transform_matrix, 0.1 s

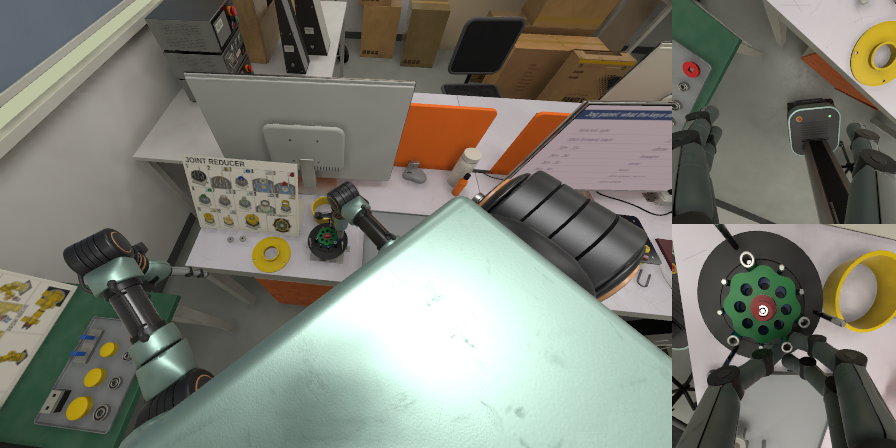R 431 -299 116, 12 -3 -99, 83 -54 12, 0, tips 0 -8 146, 12 13 147, -12 4 145. L 501 200 243, 0 0 -100, -16 -99 0, 126, tips 0 75 145, 12 -74 147, -12 -74 147. Base. Camera 106 -40 886, 39 -30 -87, -60 -80 0
right matrix: 0.544 0.831 0.116 0.431 0.839 -0.544 -0.034 -0.299 0.035 0.116 -0.993 0.116; gripper: 0.000; thumb: 0.000 -0.008 0.146; index: 0.012 0.013 0.147; middle: -0.012 0.004 0.145
left matrix: 0.987 -0.159 -0.003 0.501 -0.159 -0.987 -0.001 0.200 -0.003 0.001 -1.000 0.243; gripper: 0.126; thumb: 0.000 0.075 0.145; index: 0.012 -0.074 0.147; middle: -0.012 -0.074 0.147
base: 0.000 0.000 0.000

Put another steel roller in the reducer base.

right matrix: 0.544 0.831 0.117 0.431 0.839 -0.544 -0.034 -0.299 0.035 0.116 -0.993 0.116; thumb: 0.000 -0.009 0.146; index: 0.012 0.014 0.147; middle: -0.012 0.005 0.145
left matrix: 0.987 -0.159 -0.003 0.501 -0.159 -0.987 -0.001 0.200 -0.003 0.002 -1.000 0.243
